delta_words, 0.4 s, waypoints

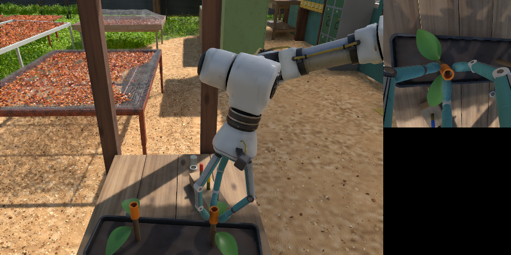R 45 444 458, -22 97 -10, -84 -14 53, 21, tips 0 -20 200, 15 8 199, -13 7 199. Base. Camera 1390, 0 47 88, 100 0 0

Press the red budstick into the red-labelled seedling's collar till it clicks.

R left 1 up 34 away 24 cw 2 tipright 1 open 6t500499500i502502500m495503500 B500500500
